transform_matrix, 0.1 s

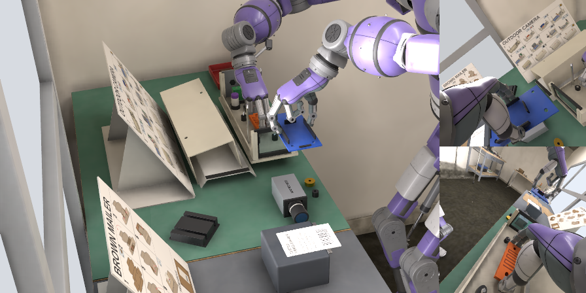R 479 -92 35, -2 2 -100, 0 100 2, 79, tips 15 0 125, 24 94 126, 6 95 125, -10 43 56. L 470 171 161, 0 0 -100, -100 1 0, 59, tips 15 -10 124, 24 -85 126, 7 -85 125, -11 -43 56. Base. Camera 900 1457 959, -17 -83 -53, -97 23 -6
right matrix: -1.000 -0.003 -0.019 0.479 -0.003 1.000 0.021 -0.092 0.019 0.021 -1.000 0.035; gripper: 0.079; thumb: 0.015 0.000 0.125; index: 0.024 0.094 0.126; middle: 0.006 0.095 0.125; ring: -0.010 0.043 0.056
left matrix: -0.009 -1.000 0.001 0.470 -1.000 0.009 -0.003 0.171 0.003 -0.001 -1.000 0.161; gripper: 0.059; thumb: 0.015 -0.010 0.124; index: 0.024 -0.085 0.126; middle: 0.007 -0.085 0.125; ring: -0.011 -0.043 0.056
base: 0.000 0.000 0.000

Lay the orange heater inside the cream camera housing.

right matrix: -1.000 -0.003 -0.028 0.479 -0.003 1.000 0.012 -0.093 0.027 0.013 -1.000 0.032; gripper: 0.065; thumb: 0.015 0.013 0.125; index: 0.023 0.089 0.127; middle: 0.005 0.088 0.125
left matrix: -0.009 -1.000 0.001 0.470 -1.000 0.009 -0.002 0.171 0.002 -0.001 -1.000 0.162; gripper: 0.045; thumb: 0.015 -0.022 0.123; index: 0.023 -0.080 0.125; middle: 0.006 -0.078 0.124
